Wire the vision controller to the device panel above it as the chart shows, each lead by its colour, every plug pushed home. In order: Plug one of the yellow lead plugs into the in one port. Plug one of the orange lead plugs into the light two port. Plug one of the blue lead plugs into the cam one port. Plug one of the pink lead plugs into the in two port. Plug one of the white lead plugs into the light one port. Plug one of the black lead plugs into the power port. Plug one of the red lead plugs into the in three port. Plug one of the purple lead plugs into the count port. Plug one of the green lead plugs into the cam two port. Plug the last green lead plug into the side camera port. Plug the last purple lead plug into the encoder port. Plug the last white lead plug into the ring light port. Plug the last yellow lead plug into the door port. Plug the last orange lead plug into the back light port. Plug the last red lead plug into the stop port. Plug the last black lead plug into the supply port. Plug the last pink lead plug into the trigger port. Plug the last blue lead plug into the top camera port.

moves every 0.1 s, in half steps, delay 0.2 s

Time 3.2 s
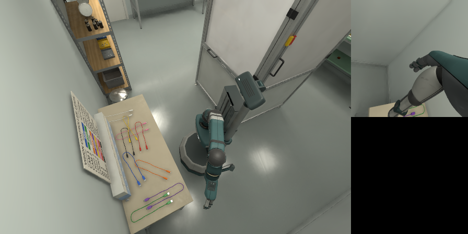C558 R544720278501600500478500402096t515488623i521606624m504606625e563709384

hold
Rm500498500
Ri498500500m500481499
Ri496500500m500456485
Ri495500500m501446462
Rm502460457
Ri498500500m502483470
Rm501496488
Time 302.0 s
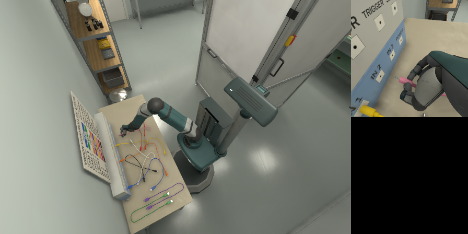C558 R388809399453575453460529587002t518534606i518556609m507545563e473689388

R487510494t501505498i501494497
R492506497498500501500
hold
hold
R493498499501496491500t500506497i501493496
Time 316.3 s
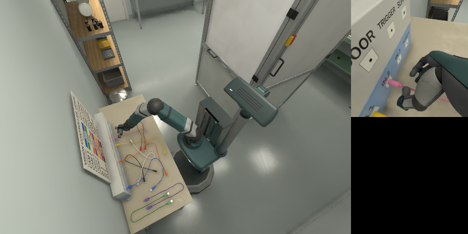C558 R384804399457576452462533586017t517525606i517570607m507544574e474688387

R533452444500490500500
R543442429499488498500
R548436416499486498500
R552434408500482500500
R554436403500480500500
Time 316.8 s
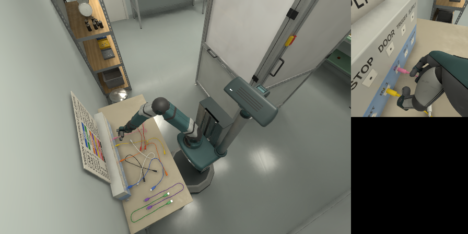C558 R394792384462576448455533583017t517525606i517570607m507544574e486676380

R555440401499480498500
R554442399499480498500
R555444396499478498500
R557444393500476500500
R557444393500474500500
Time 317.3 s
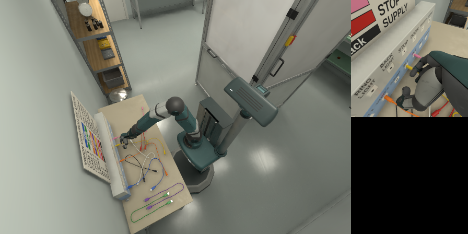C558 R409776359472577442440533573017t517525606i517570607m507544574e506665372

R558448393499474498500
R558454393499474498500
R557460393499474498500
R554466399499474498500
R546474415498478501500
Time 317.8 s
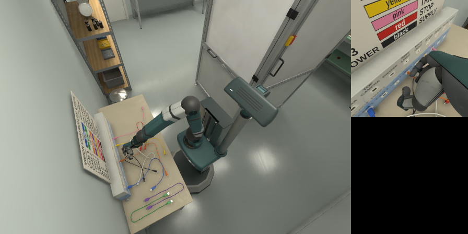C558 R425763333486577438425533557017t517525606i517570607m507544574e524661370

R533480437498484501500
R519490460499490498500
R508496482
hold
hold
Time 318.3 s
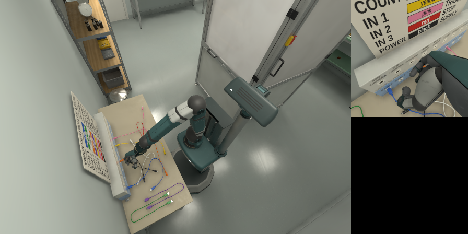C558 R432759320494577436419533548017t517525606i517570607m507544574e528661370

hold
hold
B500500499
B499500495
B497500489
R500500500 B495500483
